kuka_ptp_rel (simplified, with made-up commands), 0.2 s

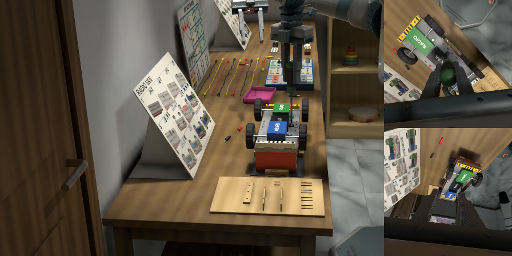R joints 96 59 -74 108 125 -76 -37, 545 -192 316, 0 66 -75, -100 0 0, 52. L joints 141 19 -127 122 129 -57 117, 449 78 248, -1 0 -100, -68 73 1, 29. Torso joints 608. Base. Camera 718 1789 760, 3 -93 -36, -100 -1 -6

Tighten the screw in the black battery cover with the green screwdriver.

R: PTP_REL {A1 -0.01, A2 -0.01, A3 -0.01, A4 -0.06, A5 0.01, A6 -0.02, A7 -0.04}
L: PTP_REL {A1 -0.33, A2 0.01, A3 0.08, A4 0.14, A5 -0.33, A6 0.15, A7 0.44}
L: GRIP(18.8)
